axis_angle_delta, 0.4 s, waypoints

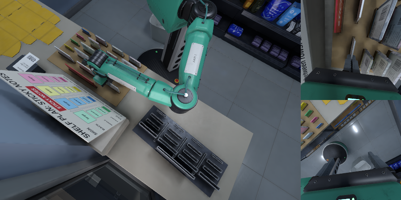R 378 -441 339, 0 1 -100, 0 -100 -1, 110. L 567 216 70, -1 0 -100, -90 -43 1, 3. Base. Camera 591 595 795, -23 -24 -94, -86 51 8

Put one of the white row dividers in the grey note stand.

right position: 0.0 0.0 0.0
left position: -0.2 0.4 3.3; rotation: 0.04 0.04 1.00 0.2; gripper: 0.0
base: 0.0 0.0 0.0
